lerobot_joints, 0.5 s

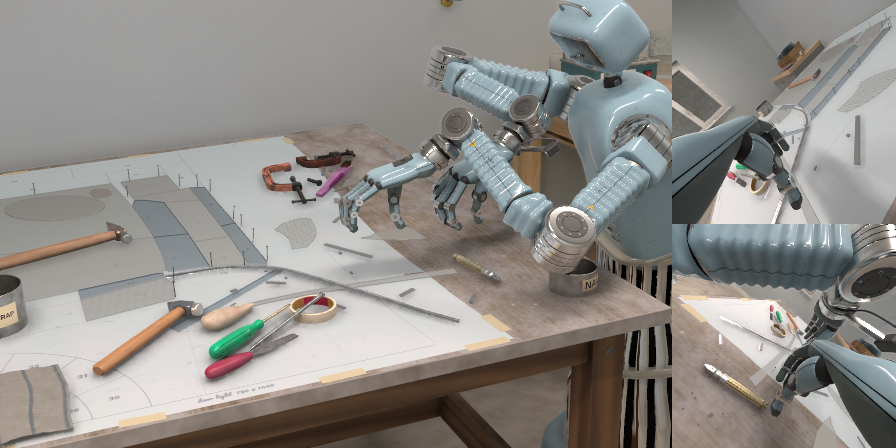R joints 119 33 -79 127 -125 88 -76, 456 142 90, 0 0 -100, 94 35 0, 36, tips 16 63 127, 25 116 127, 6 116 127, -11 117 122, -28 119 106. L joints 64 55 -20 117 41 -94 46, 643 175 111, 4 4 -100, -100 3 -4, 75, tips 16 -43 128, 24 -135 127, 7 -135 128, -11 -136 122, -28 -138 106. Torso joints 215. Camera 864 1935 762, -8 -94 -34, -99 10 -5
{"right_j1.pos": 119.0, "right_j2.pos": 32.7, "right_j3.pos": -78.8, "right_j4.pos": 127.3, "right_j5.pos": -124.9, "right_j6.pos": 88.5, "right_j7.pos": -76.3, "right_grip.pos": 33, "right_thumb_x.pos": 16.3, "right_thumb_y.pos": 63.1, "right_thumb_z.pos": 126.9, "right_index_x.pos": 24.8, "right_index_y.pos": 115.7, "right_index_z.pos": 127.3, "right_middle_x.pos": 6.5, "right_middle_y.pos": 115.8, "right_middle_z.pos": 127.3, "right_ring_x.pos": -11.2, "right_ring_y.pos": 116.7, "right_ring_z.pos": 122.3, "right_little_x.pos": -27.8, "right_little_y.pos": 119.2, "right_little_z.pos": 106.2, "left_j1.pos": 64.3, "left_j2.pos": 55.3, "left_j3.pos": -20.4, "left_j4.pos": 116.8, "left_j5.pos": 40.6, "left_j6.pos": -94.2, "left_j7.pos": 45.6, "left_grip.pos": 70, "left_thumb_x.pos": 16.0, "left_thumb_y.pos": -43.2, "left_thumb_z.pos": 127.5, "left_index_x.pos": 24.5, "left_index_y.pos": -134.6, "left_index_z.pos": 127.5, "left_middle_x.pos": 6.6, "left_middle_y.pos": -135.1, "left_middle_z.pos": 127.6, "left_ring_x.pos": -11.2, "left_ring_y.pos": -135.8, "left_ring_z.pos": 122.3, "left_little_x.pos": -27.7, "left_little_y.pos": -138.3, "left_little_z.pos": 106.4, "t1.pos": 215.2}

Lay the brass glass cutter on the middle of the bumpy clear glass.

{"right_j1.pos": 119.0, "right_j2.pos": 22.0, "right_j3.pos": -81.2, "right_j4.pos": 120.3, "right_j5.pos": -128.8, "right_j6.pos": 87.8, "right_j7.pos": -74.6, "right_grip.pos": 34, "right_thumb_x.pos": 16.2, "right_thumb_y.pos": 62.9, "right_thumb_z.pos": 127.5, "right_index_x.pos": 24.8, "right_index_y.pos": 116.0, "right_index_z.pos": 127.3, "right_middle_x.pos": 6.3, "right_middle_y.pos": 116.1, "right_middle_z.pos": 127.3, "right_ring_x.pos": -11.3, "right_ring_y.pos": 116.5, "right_ring_z.pos": 122.3, "right_little_x.pos": -27.7, "right_little_y.pos": 119.0, "right_little_z.pos": 106.2, "left_j1.pos": 45.1, "left_j2.pos": 70.0, "left_j3.pos": 1.5, "left_j4.pos": 123.5, "left_j5.pos": 55.6, "left_j6.pos": -89.6, "left_j7.pos": 39.5, "left_grip.pos": 69, "left_thumb_x.pos": 16.0, "left_thumb_y.pos": -42.7, "left_thumb_z.pos": 127.3, "left_index_x.pos": 24.5, "left_index_y.pos": -135.0, "left_index_z.pos": 127.5, "left_middle_x.pos": 6.6, "left_middle_y.pos": -134.9, "left_middle_z.pos": 127.6, "left_ring_x.pos": -11.1, "left_ring_y.pos": -136.3, "left_ring_z.pos": 122.3, "left_little_x.pos": -27.6, "left_little_y.pos": -137.9, "left_little_z.pos": 106.4, "t1.pos": 215.2}
